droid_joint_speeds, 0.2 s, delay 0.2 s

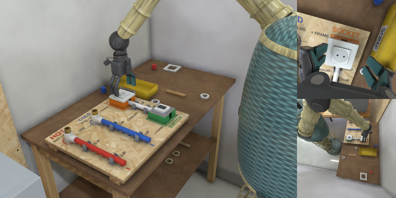R joints 133 3 14 98 -20 -38 28, 775 -117 107, 0 0 -100, -8 -100 0, 105. Torso joints 616. Base. Camera 10 809 739, 48 -72 -50, -84 -54 -3

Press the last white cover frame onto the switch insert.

[0.05, 0.18, -0.29, 0.01, 0.13, 0.02, 0.21, 0.07, 0.001, 0.000, 0.000, 0.00]
